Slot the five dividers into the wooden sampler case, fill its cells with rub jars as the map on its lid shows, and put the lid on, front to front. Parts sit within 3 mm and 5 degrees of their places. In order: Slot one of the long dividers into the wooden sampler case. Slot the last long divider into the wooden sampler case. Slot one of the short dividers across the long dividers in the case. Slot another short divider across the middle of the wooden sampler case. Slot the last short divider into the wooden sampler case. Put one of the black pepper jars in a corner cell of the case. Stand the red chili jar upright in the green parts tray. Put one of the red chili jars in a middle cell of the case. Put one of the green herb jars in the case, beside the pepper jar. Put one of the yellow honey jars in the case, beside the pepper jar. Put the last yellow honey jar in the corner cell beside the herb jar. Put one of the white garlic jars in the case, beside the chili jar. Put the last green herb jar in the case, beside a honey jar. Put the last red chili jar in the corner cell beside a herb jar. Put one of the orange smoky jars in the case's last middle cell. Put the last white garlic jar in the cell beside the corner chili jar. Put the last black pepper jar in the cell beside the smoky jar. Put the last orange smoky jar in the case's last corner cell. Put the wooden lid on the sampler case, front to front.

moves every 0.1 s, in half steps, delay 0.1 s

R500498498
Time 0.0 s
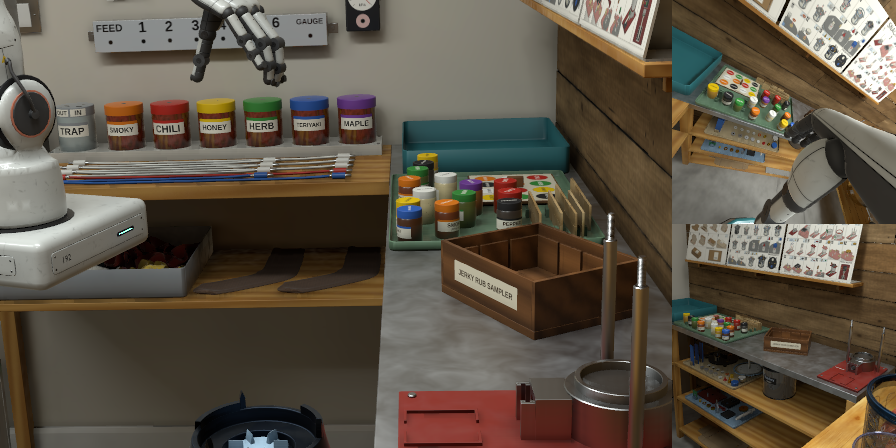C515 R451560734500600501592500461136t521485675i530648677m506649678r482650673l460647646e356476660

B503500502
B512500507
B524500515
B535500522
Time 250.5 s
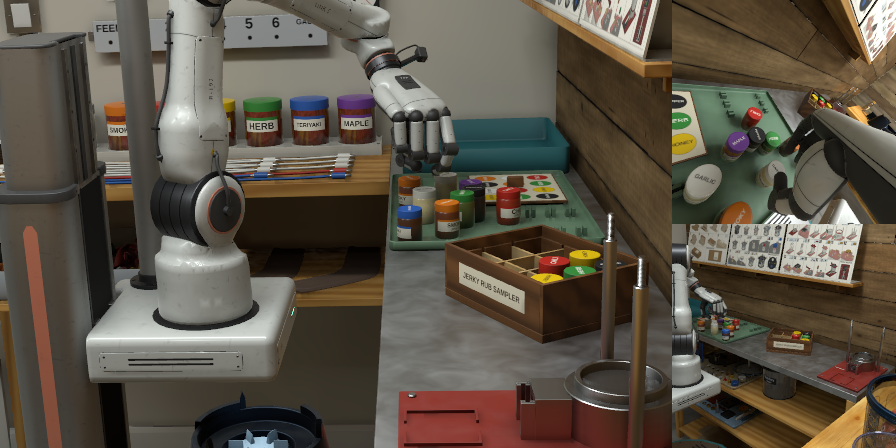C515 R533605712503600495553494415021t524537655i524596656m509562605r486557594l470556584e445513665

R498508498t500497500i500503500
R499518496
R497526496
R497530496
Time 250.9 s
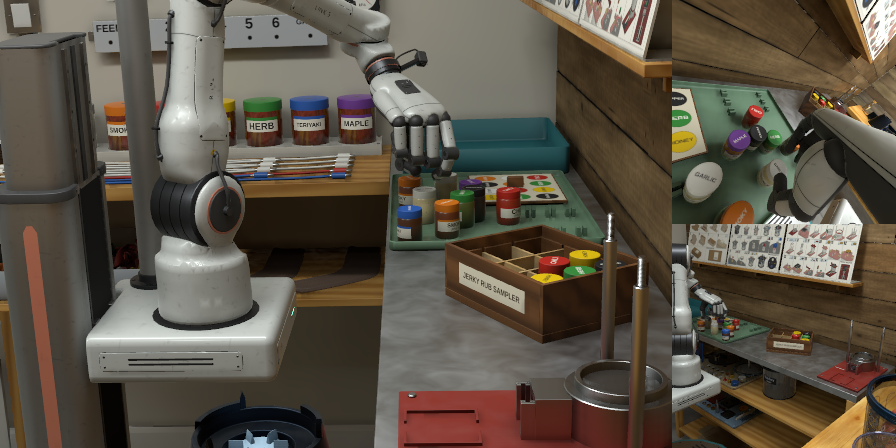C515 R533609712503600495553494415025t524535655i524599656m509562605r486557594l470556584e446513665

R498524498
R498514498
R498506498
hold
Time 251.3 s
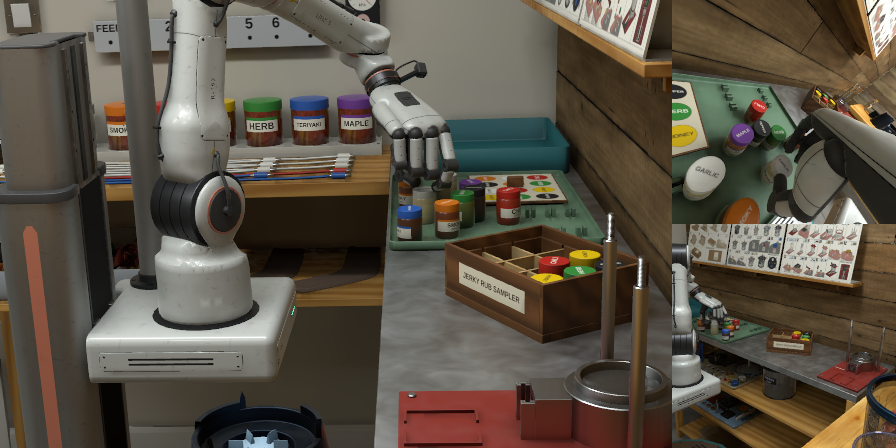C515 R532613712503600495553494415025t524535655i524599656m509562605r486557594l470556584e446513666

hold
R500500498t500505500i500497500
R500502498t500507500i500495500
hold
Rt500498500i501495500
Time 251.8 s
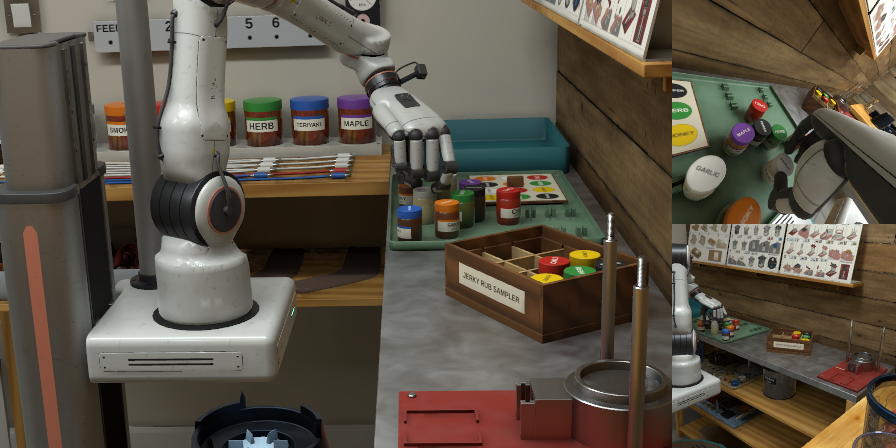C515 R532613712503600495553494415019t524539655i524596656m509562605r486557594l470556584e446513666

Rt501501499i501496499m500500499r500500498l500500499
Rm500500498r500500497l500500498
Rt500505499i500497499m500500497r500500497l500500497
Rm500500497r500501497
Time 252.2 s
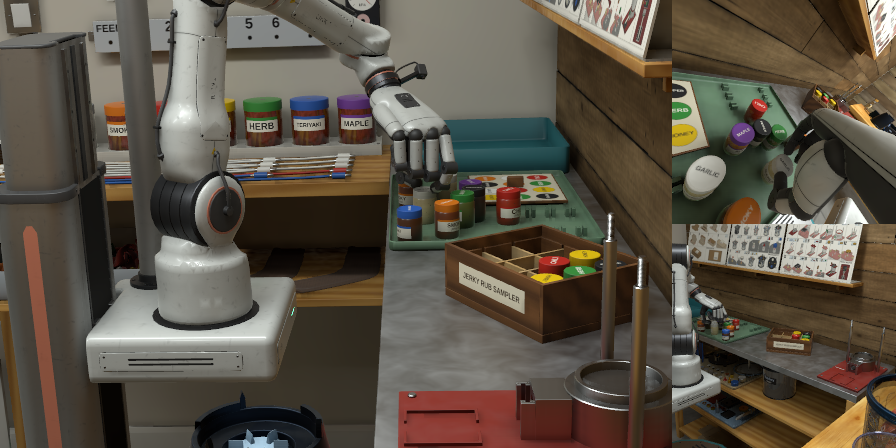C515 R532613712503600495553494415019t524538655i524594656m509562603r486557591l470556582e446513666

hold
R498498498t501505498i501496498m500500498l500500499
R498496498t501506498i501495498r500500499
R500492498
R500484498t501507498i501493498m500500498r499500498l501501498
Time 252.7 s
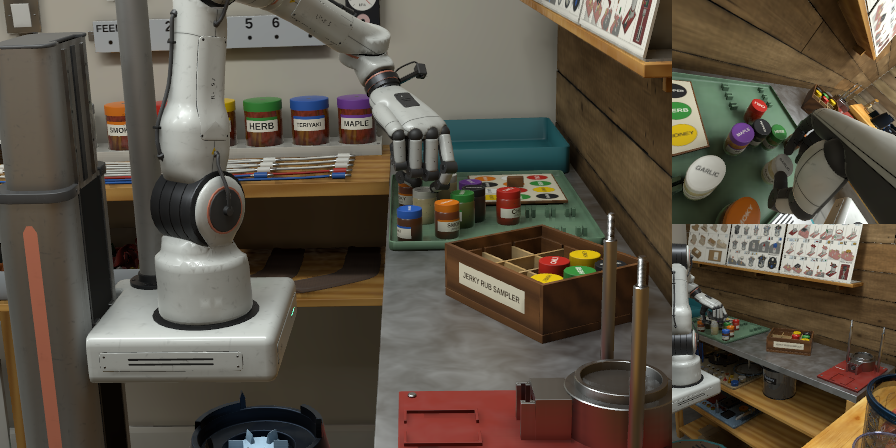C515 R532613712503600495553494415019t524538655i524595657m509562600r486558589l469556581e446513666

R499472496i501493497m500500497r499501497l501501497
R498450498t500508497i501492497m500500496r500501496l501501497
R501428496t500509497m500500496r500501496l500501497
R504420484t500510497i501491497m500500496r500501497l500501497
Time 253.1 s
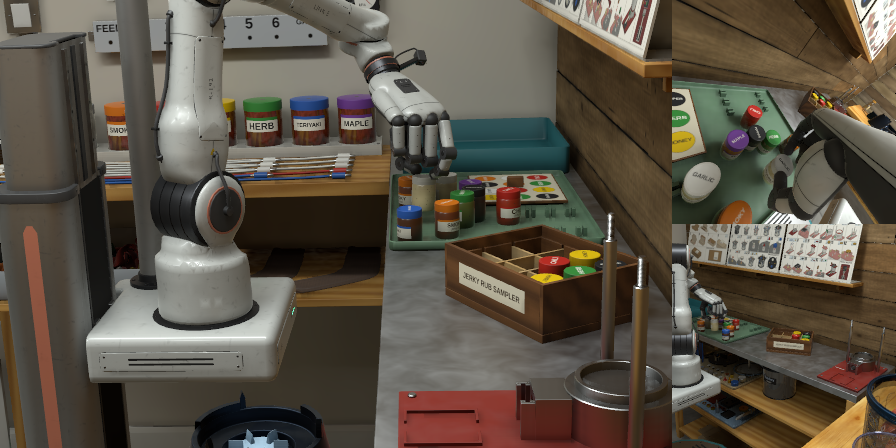C515 R532602711504600495553494415019t524538655i524594657m509562596r486559585l470557577e444513663

R506424465i502490496r500501497
R510450435t501511496r500501499
R514474407t501512496i502489495
R517492393500500498500i502488495m500500501l501500501
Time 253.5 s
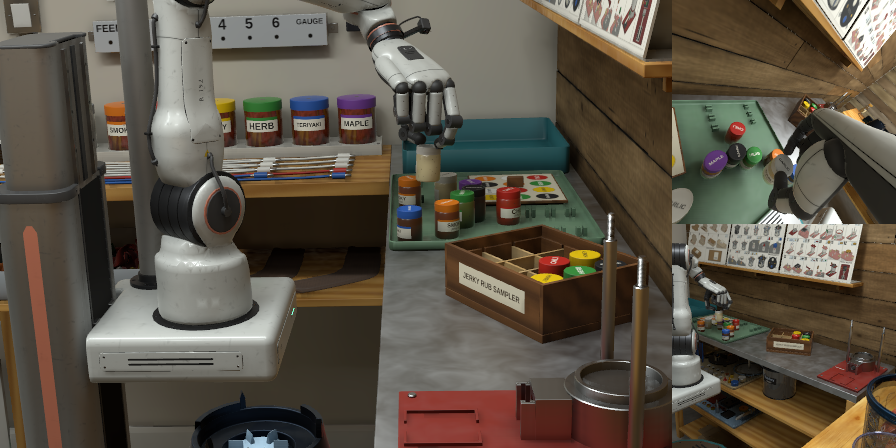C515 R535591698503600496553495415018t524539655i524594657m509562593r486559583l469558575e437512656

R518496391t501513495
R518500391i502487494
R518500391t501514495i502486494
R518500391
